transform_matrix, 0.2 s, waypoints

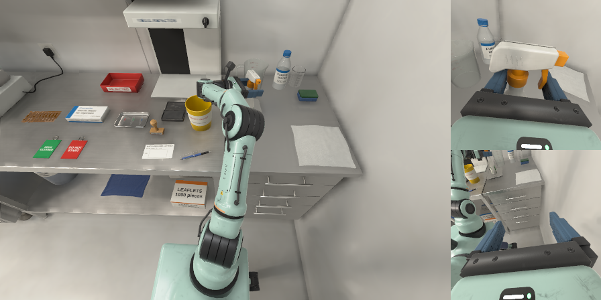R 290 -107 234, 6 90 -42, 100 -5 4, 94. L 64 757 179, 91 36 -20, 36 -93 -2, 68. Camera -46 74 649, -2 60 -80, 100 3 0
right matrix: -0.019 0.998 0.063 0.290 0.423 -0.050 0.905 -0.107 0.906 0.044 -0.421 0.234; gripper: 0.094
left matrix: 0.193 0.364 0.911 0.064 0.057 -0.931 0.360 0.757 0.980 -0.018 -0.200 0.179; gripper: 0.068

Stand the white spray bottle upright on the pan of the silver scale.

left matrix: 0.195 0.363 0.911 0.064 0.059 -0.932 0.359 0.757 0.979 -0.016 -0.203 0.175; gripper: 0.088
